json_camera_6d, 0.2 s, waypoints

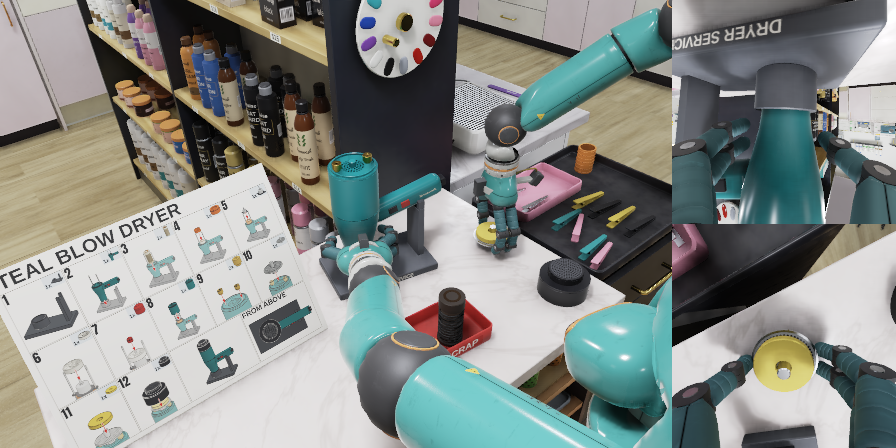R 303 18 1117, 6 79 61, 22 58 -78, 65, tips 0 -42 146, 12 40 146, -12 40 147. L 40 26 1041, -6 -29 96, -99 11 -3, 74, tips 0 46 145, 12 -45 147, -12 -45 147. Base. Camera 735, -8 -79 -60
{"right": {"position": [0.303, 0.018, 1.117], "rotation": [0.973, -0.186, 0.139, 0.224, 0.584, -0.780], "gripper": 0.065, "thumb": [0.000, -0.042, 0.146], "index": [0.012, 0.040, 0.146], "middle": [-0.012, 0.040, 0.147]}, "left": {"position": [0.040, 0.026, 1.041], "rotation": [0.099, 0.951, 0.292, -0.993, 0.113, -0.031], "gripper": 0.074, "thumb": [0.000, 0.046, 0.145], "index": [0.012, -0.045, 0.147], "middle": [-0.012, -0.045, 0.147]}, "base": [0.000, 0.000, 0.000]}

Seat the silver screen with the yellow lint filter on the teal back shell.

{"right": {"position": [0.303, 0.018, 1.117], "rotation": [0.973, -0.186, 0.139, 0.223, 0.584, -0.780], "gripper": 0.050, "thumb": [0.000, -0.032, 0.145], "index": [0.012, 0.032, 0.146], "middle": [-0.012, 0.032, 0.146]}, "left": {"position": [0.040, 0.026, 1.041], "rotation": [0.099, 0.951, 0.293, -0.993, 0.113, -0.031], "gripper": 0.075, "thumb": [0.000, 0.047, 0.145], "index": [0.012, -0.045, 0.147], "middle": [-0.012, -0.045, 0.147]}, "base": [0.000, 0.000, 0.000]}
